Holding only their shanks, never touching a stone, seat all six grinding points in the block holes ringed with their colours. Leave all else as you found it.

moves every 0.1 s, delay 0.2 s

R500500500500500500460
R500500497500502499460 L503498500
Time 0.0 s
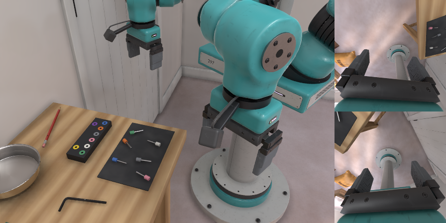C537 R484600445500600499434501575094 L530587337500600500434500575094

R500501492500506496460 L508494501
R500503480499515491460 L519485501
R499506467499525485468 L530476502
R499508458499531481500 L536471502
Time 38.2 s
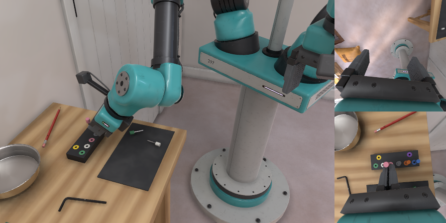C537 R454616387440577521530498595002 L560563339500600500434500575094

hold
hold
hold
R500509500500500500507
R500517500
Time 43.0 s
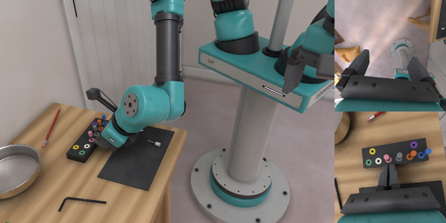C537 R458626386438576520526495597012 L560563339500600500434500575094

R519492505526472494500
R517493506526472493500
R516493506527472493500
R514493505527472493500
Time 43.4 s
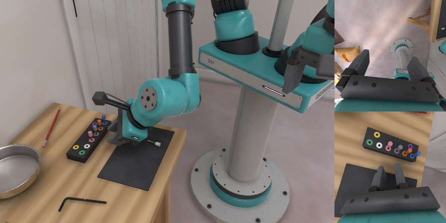C537 R467622388436574522483459590024 L560563339500600500434500575094

R513494505527472493500
R512494504527473493500
R512494503527473492500
R511495503527473492500
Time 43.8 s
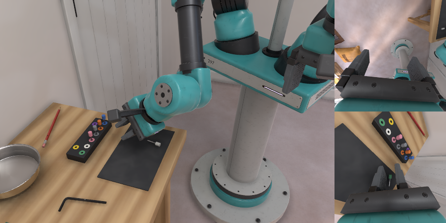C537 R474619390435572524446434552024 L560563339500600500434500575094

R511495502528473492500
R511496501527474492500
R510497500528473492500
R509497499528473492500
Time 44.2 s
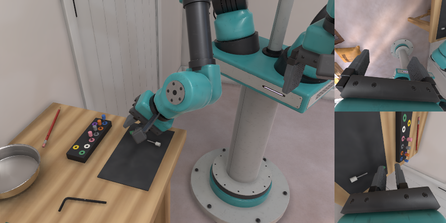C537 R479617391433570526426433490024 L560563339500600500434500575094

R510498498528473492500
R511500498529474492500
R511503497529475492500
R510505496528475491500
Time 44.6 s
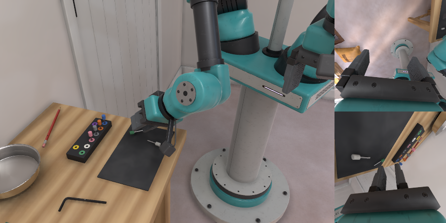C537 R483616391431567527432454442024 L560563339500600500434500575094

R509507496527477491500
R507509497520484494500
R504509499512492496500
R501505500505497498500
